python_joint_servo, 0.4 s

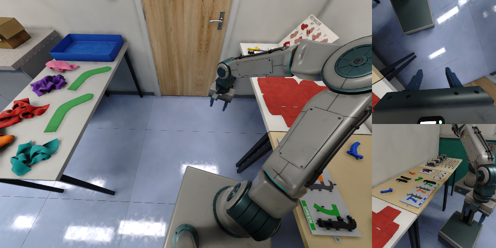R joints 26 38 60 111 -41 56 -116, 498 148 1004, 0 -1 -100, 17 98 -1, 58. Torso joints 564. Base. Camera -10 171 1563, 53 16 -84, 29 -96 0
arm.servo_j([0.456, 0.667, 1.050, 1.931, -0.710, 0.982, -2.032])
arm.gripper.move(0.058)
torso.move(0.564)
base.move(0.000, 0.000, 0.000)

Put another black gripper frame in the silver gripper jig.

arm.servo_j([0.460, 0.668, 1.050, 1.930, -0.710, 0.982, -2.037])
base.move(0.015, -0.001, -0.163)
